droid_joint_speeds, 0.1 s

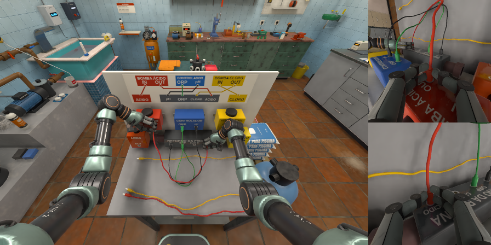R joints 29 0 66 25 -90 -87, 593 -142 69, 8 42 -90, 2 91 42, 5, tips 0 -12 143, 12 8 146, -12 12 146. L joints 35 11 80 53 -106 -77, 595 165 238, 8 -65 -76, 3 76 -65, 5, tips 0 12 144, 12 -9 145, -12 -11 146. Torso joints 859. Base. Head 0 46. Camera 136 1 762, 70 0 -72, 0 -100 0

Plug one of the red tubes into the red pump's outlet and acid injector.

[-0.01, 0.00, 0.01, 0.00, 0.00, 0.00, 0.91, 0.000, -0.121, 0.040, 0.000, 0.121, 0.030, 0.000, 0.101, 0.030, 0.00, 0.00, 0.01, 0.00, 0.00, 0.00, 0.91, 0.000, 0.131, 0.040, 0.000, -0.111, 0.030, 0.000, -0.112, 0.032, 0.000, 0.000, 0.000, 0.00, 0.00, 0.00]
